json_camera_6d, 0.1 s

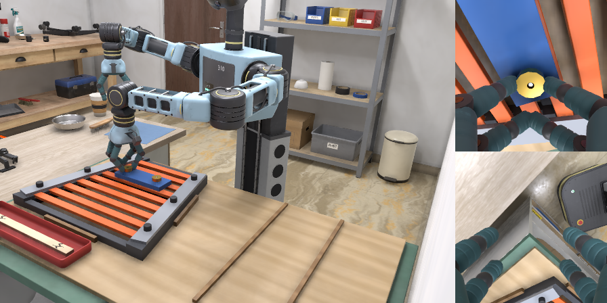R -407 -204 1486, -4 93 38, 96 -6 26, 60, tips 19 -38 131, 19 38 131, -19 37 131, -19 -38 131. L -309 38 1235, -9 89 45, -79 21 -58, 19, tips 19 17 129, 19 -18 131, -19 -5 125, -19 4 125. Base. Camera 587, 4 -92 -38
{"right": {"position": [-0.407, -0.204, 1.486], "rotation": [-0.262, -0.372, 0.890, 0.964, -0.063, 0.257], "gripper": 0.060, "thumb": [0.019, -0.038, 0.131], "index": [0.019, 0.038, 0.131], "middle": [-0.019, 0.037, 0.131], "ring": [-0.019, -0.038, 0.131]}, "left": {"position": [-0.309, 0.038, 1.235], "rotation": [0.608, 0.408, -0.681, -0.788, 0.207, -0.579], "gripper": 0.019, "thumb": [0.019, 0.017, 0.129], "index": [0.019, -0.018, 0.131], "middle": [-0.019, -0.005, 0.125], "ring": [-0.019, 0.004, 0.125]}, "base": [0.000, 0.000, 0.000]}

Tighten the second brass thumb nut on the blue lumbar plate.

{"right": {"position": [-0.407, -0.204, 1.486], "rotation": [-0.262, -0.373, 0.890, 0.964, -0.062, 0.258], "gripper": 0.060, "thumb": [0.019, -0.038, 0.131], "index": [0.019, 0.038, 0.132], "middle": [-0.019, 0.038, 0.131], "ring": [-0.019, -0.038, 0.131]}, "left": {"position": [-0.298, 0.037, 1.237], "rotation": [-0.010, 0.463, -0.887, -0.999, -0.038, -0.009], "gripper": 0.005, "thumb": [0.019, -0.021, 0.102], "index": [0.019, 0.035, 0.079], "middle": [-0.019, 0.033, 0.086], "ring": [-0.019, -0.033, 0.087]}, "base": [0.000, 0.000, 0.000]}
